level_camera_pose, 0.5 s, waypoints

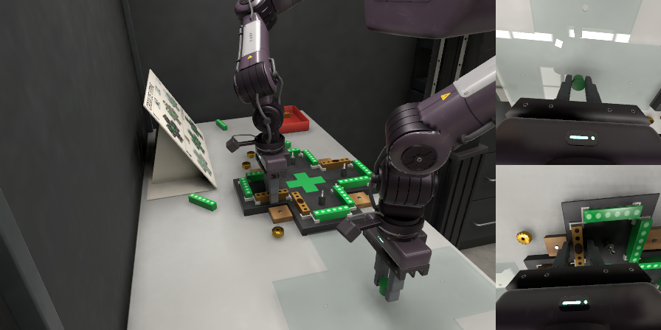R 32 471 738, 0 100 0, -22 0 98, 34. L 210 472 431, 0 100 0, -20 0 98, 25. Base. Camera 511, -3 46 89, 100 6 0
R508618435500600500478500598034 L553618358500600500480500598025 B500500500

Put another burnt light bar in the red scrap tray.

R508618435500600500478500598009 L553618358500600500480500598000
